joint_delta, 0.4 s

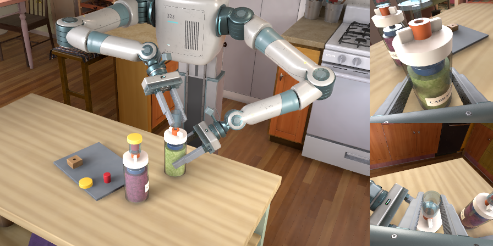R joints 91 13 -94 107 -133 51 58, 631 193 224, 47 62 -62, 79 -61 0, 36. L joints 61 61 -90 114 39 -13 -151, 630 178 65, 57 -67 -47, -76 -65 0, 79. Torso joints 755. Base. Camera 1689 635 887, -80 -31 -51, -38 92 3

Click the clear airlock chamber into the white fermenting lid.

R482500496499479499502490 L499499499499499498499497 B500500500
